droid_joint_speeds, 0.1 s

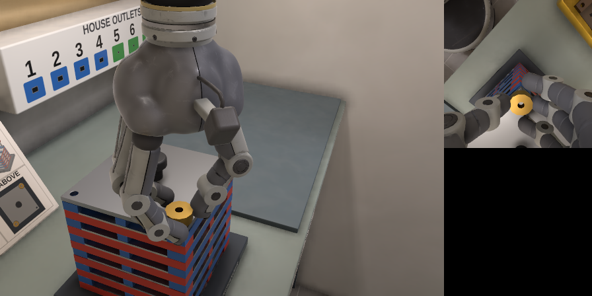R joints 8 26 53 105 -43 72 -21, 477 287 203, 0 0 -100, 57 82 0, 23, tips 0 -20 175, 30 13 176, 0 26 179, -30 12 176. Torso joints 764. Base. Camera 270 530 462, 47 -72 -51, -82 -57 4

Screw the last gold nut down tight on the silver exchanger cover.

[-0.30, -0.13, -0.41, 0.01, 0.27, -0.09, 1.77, 0.95, 0.000, 0.000, 0.000, 0.000, 0.000, 0.000, 0.000, 0.000, 0.000, 0.000, 0.000, 0.000, 0.000, 0.000, 0.000, 0.00]
